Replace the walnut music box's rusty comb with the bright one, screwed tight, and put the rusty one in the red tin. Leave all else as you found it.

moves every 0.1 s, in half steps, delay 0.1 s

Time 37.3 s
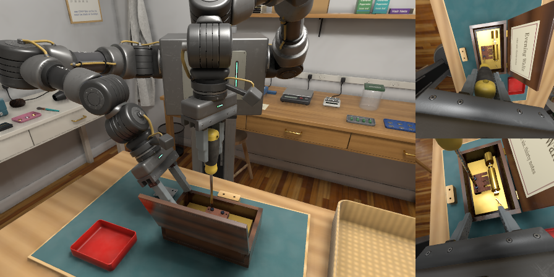C528 R482604372553582479463500407059e388530406 L499571368500600500430500429033e545486414

L500506496500406500500
L500506494500382500500
L500504496500378502500
L502504496498376502500
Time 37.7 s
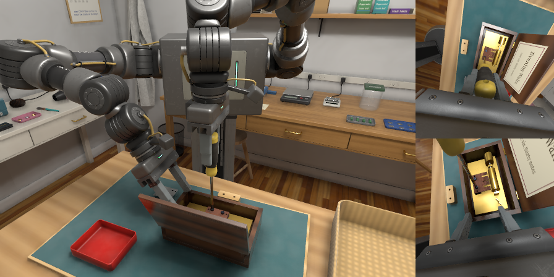C528 R482604372553582479463500407059e388530406 L499572367501600500475500403033e545489412

L502504496500376502500
L502504496500378502500e508516488
L502504496500378500500e506508494
L502504498498378500500e506504496
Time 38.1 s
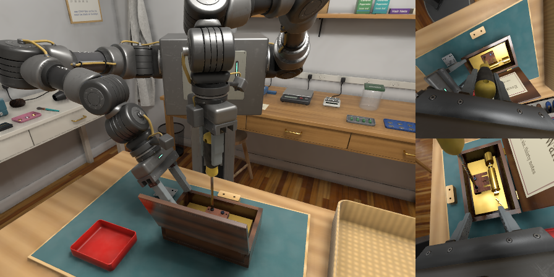C528 R482604372553582479463500407059e388530406 L499572367500600500559500419033e547494408

L502504498500378500500e506502498
L504504498500378500500e506498502
L504504498500378500500e506500500
L502504500498376500500e508500498
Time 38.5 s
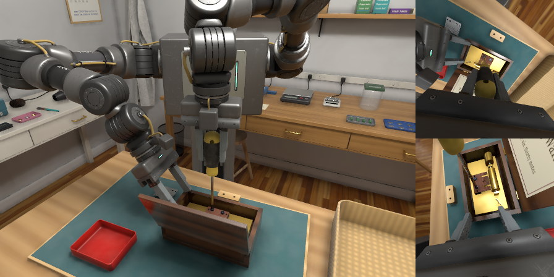C528 R482604372553582479463500407059e388530406 L500572367500600500600500493033e548494408

L502504500498376500500e506502498
L502504500500376500500e504502498
L502504500500378500500e502500500
L500504500500378500500e500496502
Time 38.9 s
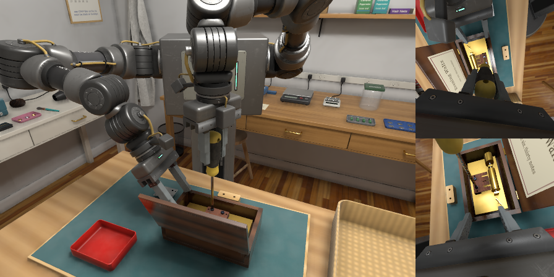C528 R482604372553582479463500407059e388531406 L500572367500600500576500565033e549494407

L500504502500376500500e502500500
L498504502500376500500e500502498
L498504500500376500500e500502498
L498504500500376500500e498500500
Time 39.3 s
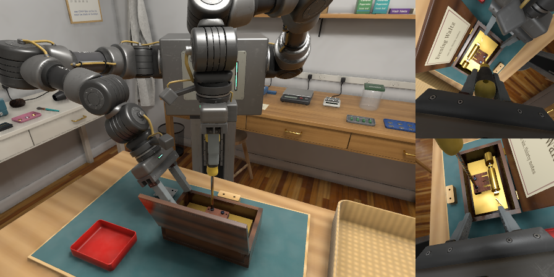C528 R482604372553582479463500407059e388531406 L500572368500600500488500599033e549493408

L498504500500386500500e498500500
L498504500500426500500
L500504498500470500500
hold
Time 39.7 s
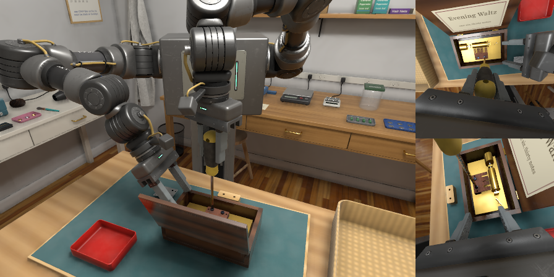C528 R482604372553582479463500407059e388530406 L500572368500600500426500567033e549493408

hold
L500490498500538500500
L502478498500578500500
L502480498500606500500e491464528
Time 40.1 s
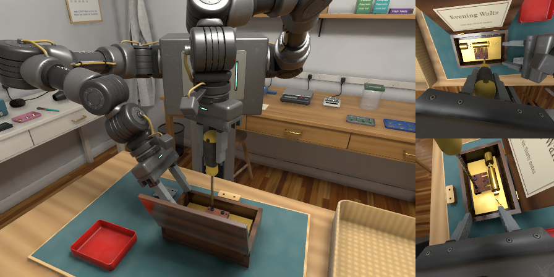C528 R482604372553582479463500407059e388530406 L500571368500600500429500570033e549493408

L502492498500618500500e489468526
L502498496500622500500e489474524
L502500494500622500500
L500500494500624500500e492488512
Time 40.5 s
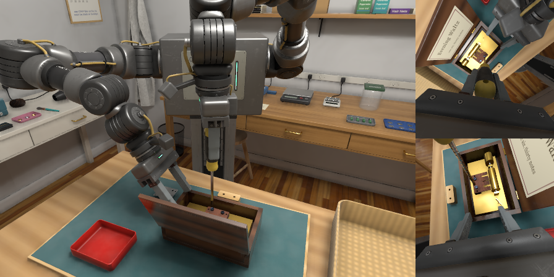C528 R482604372553582479463500407059e388531406 L500569368500600500502500600033e547486414

L500500496500624500500e496496502
L500502496500622500500e498502498
L500502496500622500500e498502498
L498502496500624500500e498502498
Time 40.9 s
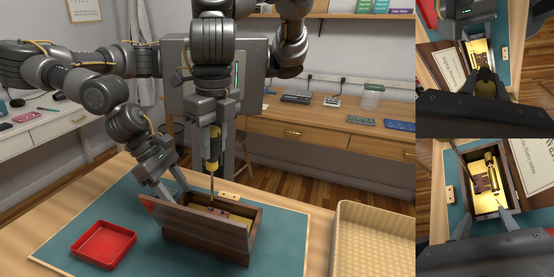C528 R482604372553582479463500407059e388530406 L500569367500600500579500561033e545485415

L498502498500624500500e498502498
L498502498500624500500e498502500
L498502498500624500500e496500500
L498502498500624500500e498502498
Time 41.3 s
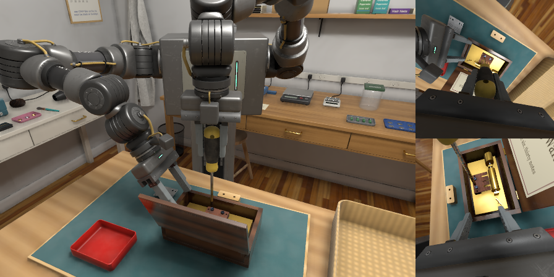C528 R482604372553582479463500407059e388530406 L499569367500600500597500476033e545485415

L498502500500624500500e498502498
L498502500500624500500e498500500
L498500500500624500500e498498502
L500502502502622500500e498498502
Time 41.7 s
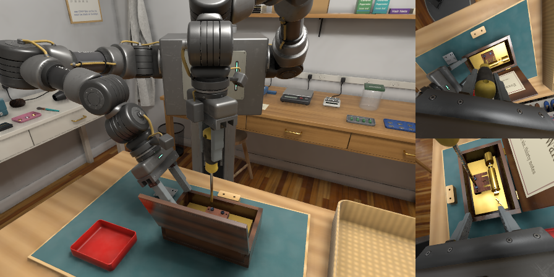C528 R482604372553582479463500407059e388530406 L499569367500600500551500414033e545485415

L500502502502622500500e500500500
L500502502500622500500e502500498
L500504502500614500500e502502498
L500512500500574500500
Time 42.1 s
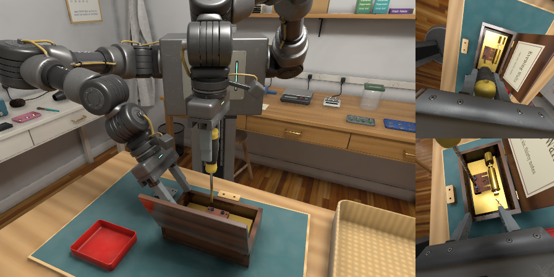C528 R482604372553582479463500407059e388530406 L499570368500600500455500411033e545485415

L500516498500520500500
L500512498500456500500
L500506496500408500500
L500504496500384502500
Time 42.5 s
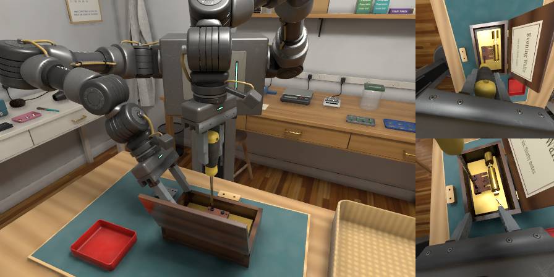C528 R482604372553582479463500407059e388530406 L499572368500600500439500421033e545487414

L502504496500378502500
L502504496500378502500
L502504496500376502500
L502504496500376502500e506516486
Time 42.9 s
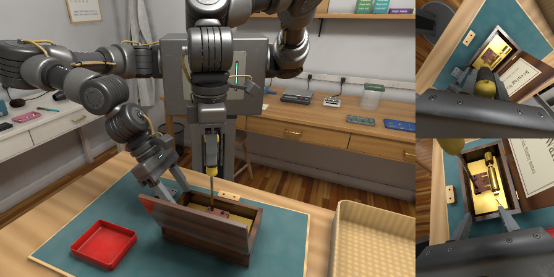C528 R482604372553582479463500407059e388530406 L499572367500600500507500400033e547491410

L502504496500376502500e504508492
L502504498500376500500e504506496
L502504498500376500500e504504498
L502504498500378500500e506500500
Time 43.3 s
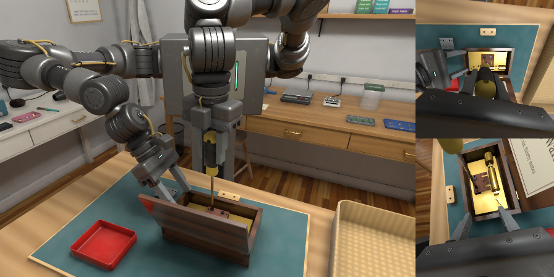C528 R482604372553582479463500407059e388530406 L499572367500600500582500442033e547494408

L502504500500376500500e506498500
L502504500498376500500e508500498
L502504500500378500500e508502498
L502504500500378502500e504500498
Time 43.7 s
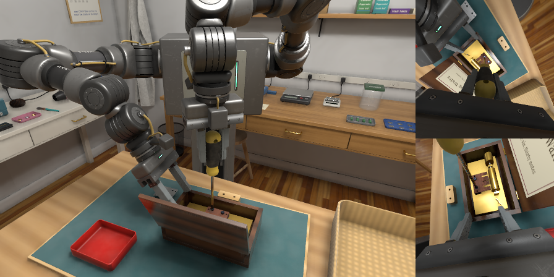C528 R482604372553582479463500407059e388530406 L500572367500600500593500537033e548493408

L500504500500378500500e504502500
L500504502500378500500e502500500
L500504500500378500500e502502498
L500504500500376500500e502502498
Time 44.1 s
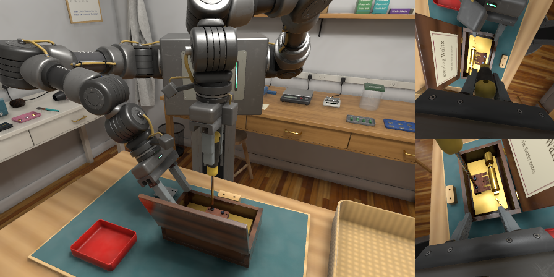C528 R482604372553582479463500407059e388530406 L500572368500600500531500595033e549493408

L498504500500376500500e500500500
L498504500498376500500e500500500
L498504500498384500500e500502498
L498504498500426500500
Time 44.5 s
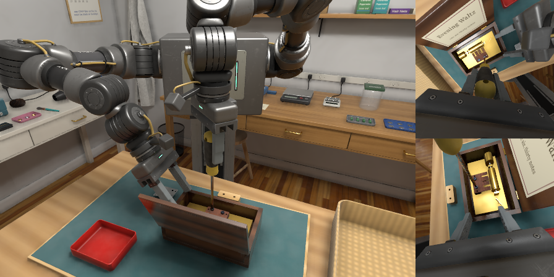C528 R482604372553582479463500407059e388530406 L500572368500600500447500585033e549493408

L500504498500470500500
hold
hold
hold
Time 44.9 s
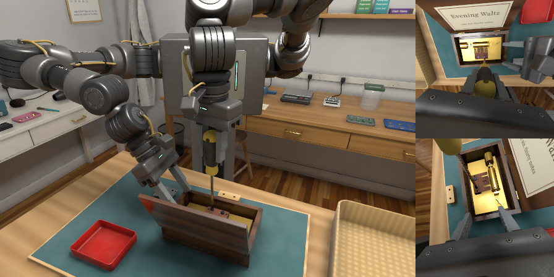C528 R482604372553582479463500407059e388530406 L500572368500600500422500563033e549494407

L500490498500538500500
L502478498500580500500
L502480498500604500500e491466526
L502492498500616500500e491470524
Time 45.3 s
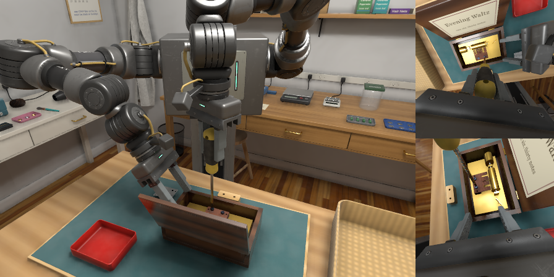C528 R482604372553582479463500407059e388530406 L500570368500600500442500582033e548491409

L502500496500622500500e491474522
L502500494500624500500
L502500494500624500500
L500500496500622500500e494494506
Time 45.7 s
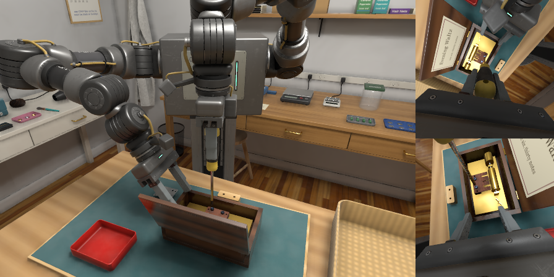C528 R482604372553582479463500407059e388530406 L500569368500600500514500599033e546486414

L500502496500624500500e498500500
L498502496500622500500e498504498
L498502496500622500500e496504498
L498502496500622500500e496502500
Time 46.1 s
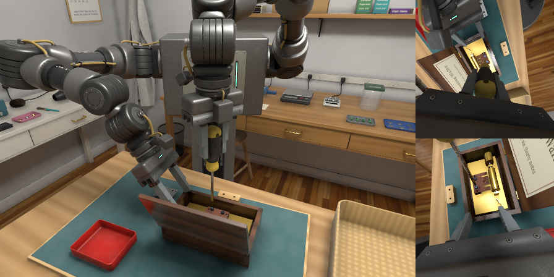C528 R482604372553582479463500407059e388530406 L500569367500600500586500551033e545485415

L498500498500622500500e498502498
L498500498500624500500e498502498
L498502498500626500500e496500500
L498502500500624500500e496498502
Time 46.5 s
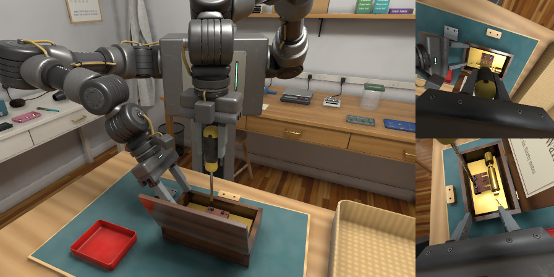C528 R482604372553582479463500407059e388530406 L499569367500600500589500455033e545485415

L498502502500624500500e498498500
L498502502500622500500e498500498
L498502500502622500500e498502498
L500502500502624500500e500502500
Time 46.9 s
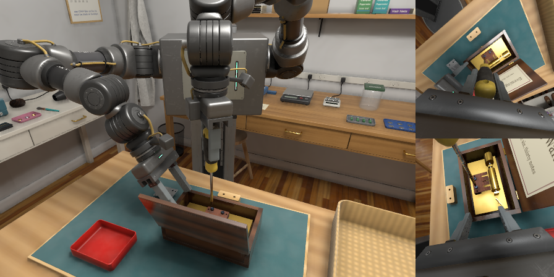C528 R482604372553582479463500407059e388530406 L499569367500600500520500402033e545485415

L500504502500624500500e502500500
L500504502500616500500
L500510500500574500500e500500500
L500516500500520500500e506512488
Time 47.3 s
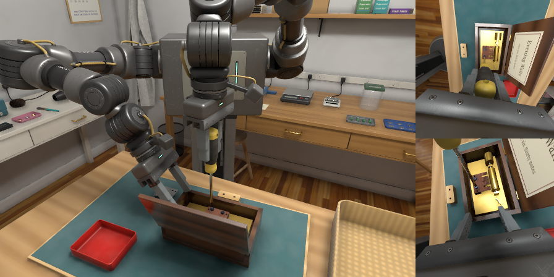C528 R482604372553582479463500407059e388530406 L499570368500600500438500422033e544485416

L502514498500456500500e509522478
L500506496500408500500e511526476
L500504494500384502500
L502504496500376502500
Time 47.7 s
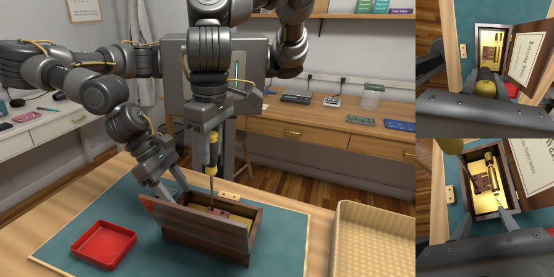C528 R482604372553582479463500407059e388530406 L499572368500600500446500416033e545488412

L502504496500376502500
L502504496500376502500e507520484
L502504496500376500500e504510494
L502504498500376500500e504506496
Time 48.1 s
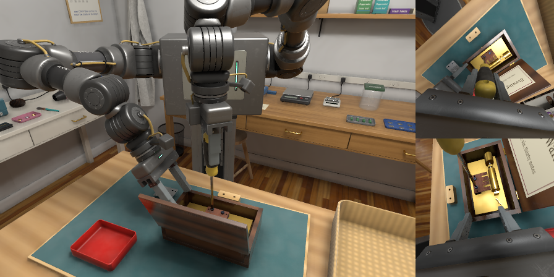C528 R482604372553582479463500407059e388530406 L499572367500600500529500404033e547493408

L502504498500378500500e506506496
L502504498500376502500e506502498
L502504500500376502500e506500498
L502504500500378500500e506502498
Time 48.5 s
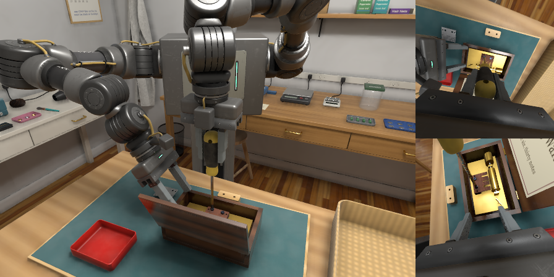C528 R482604372553582479463500407059e388530406 L499572367500600500592500462033e547494408

L502504500500376500500e504500498
L502504500500376502500e506500498
L502504502500378502500e506500498
L500504502500376500500e504500500
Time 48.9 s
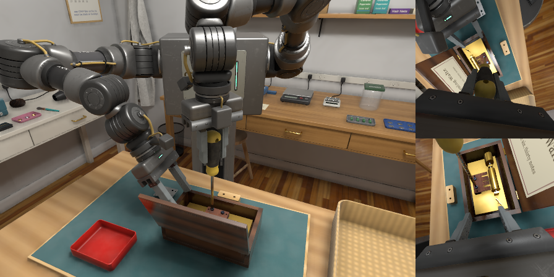C528 R482604372553582479463500407059e388530406 L500572367500600500583500556033e548493408

L498504500500376500500e502500500
L498504500500376500500e502500500
L498504500500378500500e502500502
L498504500500378502500e504502498
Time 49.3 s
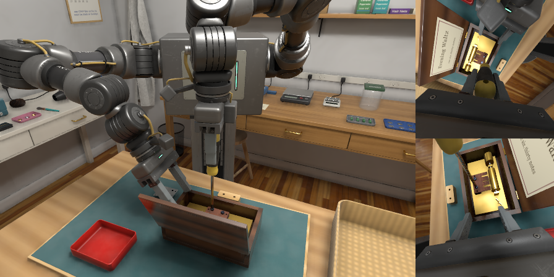C528 R482604372553582479463500407059e388530406 L500572368500600500520500598033e548493408

L498504500500378502500e504502498
L498504500500386500500e502498502
L498504500500426500500
L498504500500470500500
